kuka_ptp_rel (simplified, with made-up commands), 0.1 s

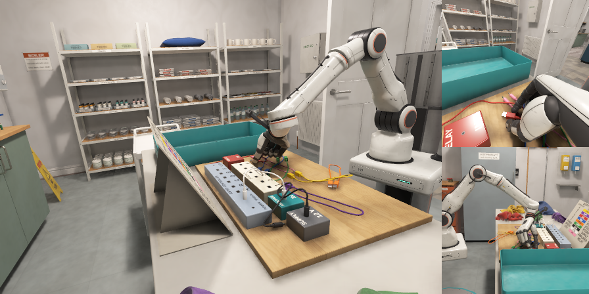R joints 11 31 96 -74 96 145, 551 -306 40, 18 -48 -86, -91 -41 4, 5, tips 22 48 176, 22 86 178, 9 62 106, -14 57 94, -30 56 84. Torso joints 390. Base. Camera 1209 407 388, -53 -80 -29, -82 57 -6

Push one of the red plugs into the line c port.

GRIP(2.0)
SET_thumb({thumb_x -0.2, thumb_y 2.5, thumb_z -0.1})
SET_index({index_x 0.1, index_y -3.3, index_z -0.5})
